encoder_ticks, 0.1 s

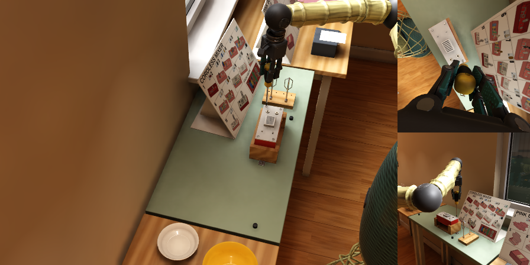R joints 109 70 87 115 -78 -97 -10, 632 -376 282, 3 5 -100, 83 -56 0, 31. Torso joints 626. Base. Camera 286 888 1393, 31 -60 -74, -91 -42 -4
3285,2846,3037,3358,1165,942,1932,31,626,0,0,2048

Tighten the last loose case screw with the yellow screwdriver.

3278,2843,3042,3349,1178,934,1636,22,626,0,0,2048
